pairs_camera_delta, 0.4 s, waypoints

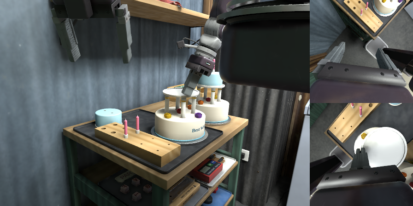R 110 -39 718, -40 90 18, -26 -30 92, 3. L -104 -93 399, 4 77 63, 99 5 -13, 94. Base. Camera 323, 2 -97 -25

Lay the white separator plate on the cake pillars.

R: position x=-1 y=-3 z=-1 rotation rx=+0.0 ry=+0.1 rz=-0.1 grip=+22 | L: position x=-10 y=+3 z=+13 rotation rx=+0.7 ry=-3.2 rz=-1.8 grip=-22 | base forward=+0 left=+0 turn_left=+0.0
